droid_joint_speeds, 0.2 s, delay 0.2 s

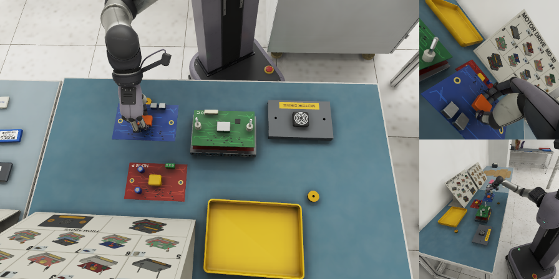R joints 145 124 63 116 -122 -87 22, 345 -495 105, 0 0 -100, 86 -51 0, 21, tips 13 22 104, 20 55 106, 5 55 105, -9 36 47. Torso joints 623. Base. Camera 717 -472 775, -34 13 -93, 47 88 -5

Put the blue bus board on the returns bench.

[-0.04, 0.15, -0.24, -0.07, -0.16, 0.30, -0.03, 0.93, 0.000, 0.000, 0.000, 0.000, 0.000, 0.000, 0.000, 0.000, 0.000, 0.000, 0.000, 0.000, 0.000, 0.000, 0.000, 0.00]
